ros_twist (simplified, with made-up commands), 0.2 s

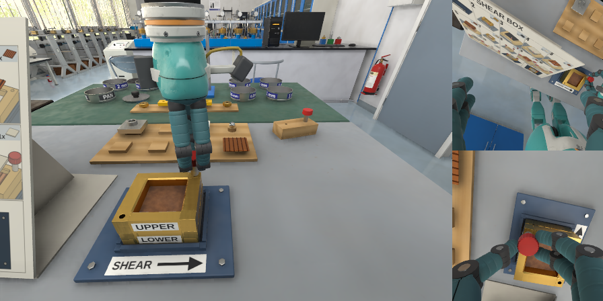R 422 -89 98, 0 0 -100, -99 14 0, 18, tips 0 -18 145, 12 17 146, -12 15 145. L 504 206 425, 0 0 -100, 0 -100 0, 126, tips 0 75 145, 12 -74 147, -12 -74 147. Base. Head -25 33. Camera 189 -37 257, 76 -35 -54, -42 -91 0

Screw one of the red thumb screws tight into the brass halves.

right_twist: {linear: {x: -0.001, y: -0.002, z: 0.000}, angular: {x: 0.00, y: -0.01, z: -2.24}}
right_gripper: {position: 0.002}
right_thumb: {thumb_x: 0.000, thumb_y: 0.005, thumb_z: -0.002}
right_index: {index_x: 0.000, index_y: -0.006, index_z: -0.003}
right_middle: {middle_x: 0.000, middle_y: -0.006, middle_z: -0.001}
left_twist: {linear: {x: 0.000, y: 0.000, z: 0.000}, angular: {x: 0.00, y: 0.00, z: 0.00}}
left_gripper: {position: 0.126}
left_thumb: {thumb_x: 0.000, thumb_y: 0.000, thumb_z: 0.000}
left_index: {index_x: 0.000, index_y: 0.000, index_z: 0.000}
left_middle: {middle_x: 0.000, middle_y: 0.000, middle_z: 0.000}
cmd_vel: {linear: {x: 0.000, y: 0.000}, angular: {z: 0.00}}
head: {pan: 0.00, tilt: 0.00}
